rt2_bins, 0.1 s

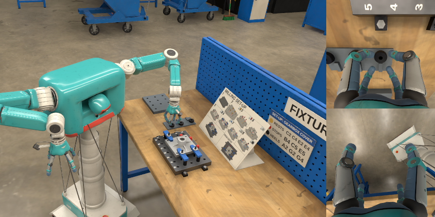R 289 -360 166, -1 0 -100, -17 98 0, 126, tips 0 -73 123, 72 0 123, 0 72 123, -72 0 123. L 341 384 47, 0 0 -100, 32 -95 0, 45, tips 0 31 123, 28 0 123, 0 -27 123, -28 0 123. Base. Camera 1200 -866 1079, -51 68 -53, 77 63 6

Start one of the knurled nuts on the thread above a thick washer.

0 128 128 128 128 128 128 0 128 128 128 128 128 128 128 128 128 128 128 128 128 129 123 128 128 128 172 128 128 128 125 128 127 128 130 127 131 128 127 128 128 128
